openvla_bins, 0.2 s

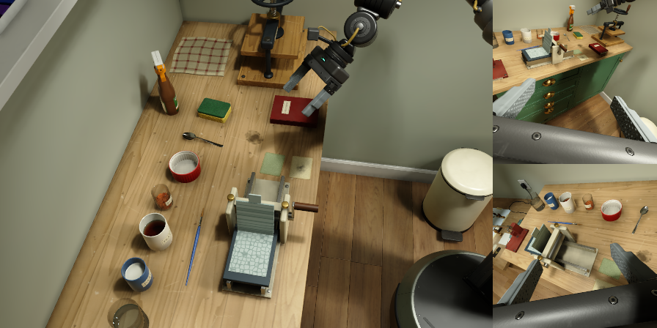R 124 -157 1059, -64 69 32, -34 -64 69, 99. L 473 236 704, -55 -33 77, 79 -50 35, 110. Camera 1068, -7 -59 -81

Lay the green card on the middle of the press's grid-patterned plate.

122 146 162 138 144 146 220 128 128 128 128 128 128 255
